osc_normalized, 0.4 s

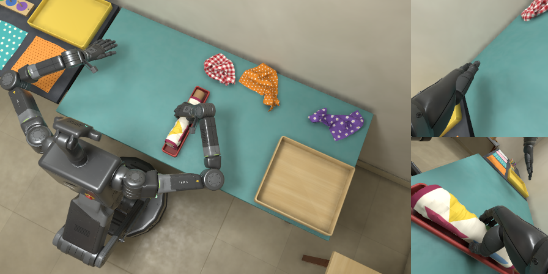R 460 -245 45, 0 0 -100, -1 100 0, 49, tips 16 13 125, 20 77 126, 4 77 126, -13 76 122, -28 73 109. L 540 236 132, 9 -1 -100, -98 17 -9, 29, tips 56 -104 75, 27 -143 97, 4 -153 102, -17 -145 97, -40 -123 85. Base. Camera -3 -558 1626, 26 11 -96, 42 -91 1

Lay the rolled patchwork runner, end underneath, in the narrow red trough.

[0.000, 0.000, 0.000, 0.000, 0.000, 0.000, -0.12, -0.004, -0.144, 0.019, 0.006, 0.092, 0.008, -0.001, 0.079, 0.007, 0.000, 0.060, 0.002, 0.006, 0.068, 0.000, 0.000, 0.000, 0.000, 0.000, 0.000, 0.000, 0.39, 0.000, 0.000, 0.000, 0.000, 0.000, 0.000, 0.000, 0.000, 0.000, 0.000, 0.000, 0.000, 0.000, 0.000, 0.000, 0.000, 0.000, 0.000]
